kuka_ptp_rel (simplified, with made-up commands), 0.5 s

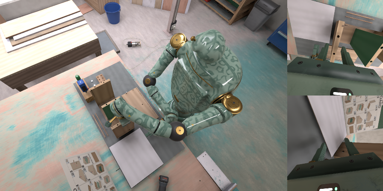R joints 58 -9 -109 84 26 -108 49, 432 133 80, 88 12 -46, 46 5 89, 60. L joints 96 4 -79 57 126 -123 101, 571 33 294, 2 1 -100, 12 -99 0, 40. Torso joints 370. Base. Camera 609 320 1183, -22 -39 -89, -90 43 4

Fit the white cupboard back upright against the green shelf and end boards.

R: PTP_REL {A1 -0.01, A2 -0.10, A3 -0.03, A4 -0.06, A5 0.02, A6 -0.06, A7 -0.17}
L: PTP_REL {A1 -11.31, A2 27.36, A3 6.23, A4 46.25, A5 -22.48, A6 8.27, A7 -17.09}
